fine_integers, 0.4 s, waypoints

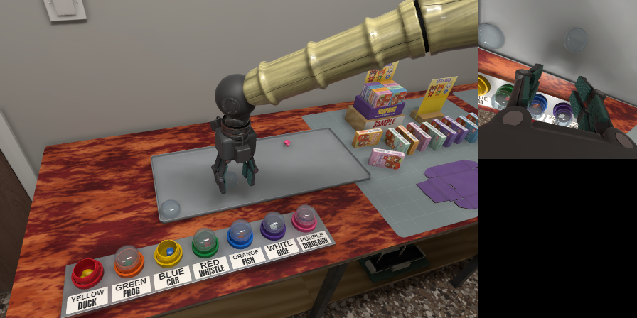R 751 -55 98, -1 0 -100, 3 -100 0, 61. Camera 238 147 647, 70 -29 -66, -35 -94 3
75087,-5476,9799,31371,529,-175,6123

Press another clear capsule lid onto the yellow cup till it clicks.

82541,-7083,8054,31348,522,-65,6123
